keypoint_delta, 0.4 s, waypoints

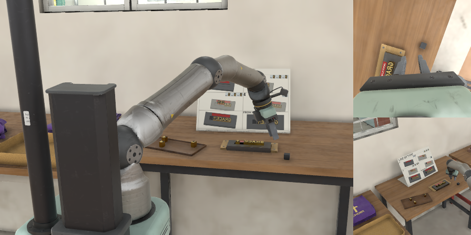R 352 521 1565, 34 94 4, 13 0 -99, 32. Base. Camera 608, -1 27 96, 100 3 0

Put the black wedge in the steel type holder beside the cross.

R536519485531494464489494467 B500500500
